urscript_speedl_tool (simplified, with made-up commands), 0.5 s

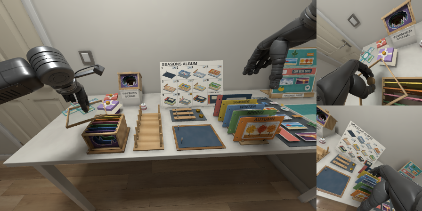R 291 109 315, 0 100 0, 11 0 99, 96, tips 15 -12 123, 21 106 124, 4 106 125, -13 107 122, -28 104 102. L -311 248 384, -5 100 5, 53 7 -85, 18, tips 16 -29 124, 24 -62 126, 6 -62 125, -11 -43 56, -22 -42 51. Base. Camera 415, -1 54 84, 100 2 0

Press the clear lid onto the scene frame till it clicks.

right: speedl(in_tool([0.000, 0.000, 0.000, 0.00, 0.00, 0.00]), a=5)
right: rq_move(0)
right: set_thumb([0.000, 0.000, 0.000])
right: set_index([0.000, 0.000, 0.000])
right: set_middle([0.000, 0.000, 0.000])
right: set_ring([0.000, 0.000, 0.000])
right: set_little([0.000, 0.000, 0.000])
left: speedl(in_tool([0.075, 0.104, -0.006, 0.05, 0.02, 0.71]), a=5)
left: rq_move(248)
left: set_thumb([0.000, 0.000, 0.000])
left: set_index([0.000, 0.000, 0.000])
left: set_middle([0.000, 0.000, 0.000])
left: set_ring([0.000, 0.000, 0.000])
left: set_little([0.000, 0.000, 0.000])
set_base([0.000, 0.000, 0.000])
